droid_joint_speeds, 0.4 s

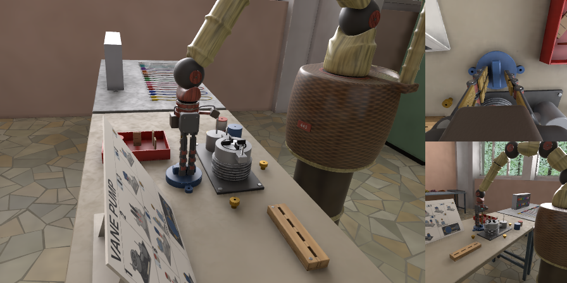R joints 4 43 35 68 0 32 13, 678 -41 49, 1 0 -100, -29 -96 0, 42. Torso joints 357. Base. Camera 1084 655 515, -53 -73 -43, -83 56 7

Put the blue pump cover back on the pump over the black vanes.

[0.00, 0.01, -0.01, -0.01, 0.00, 0.01, 0.00, 0.99, 0.000, 0.000, 0.000, 0.000]
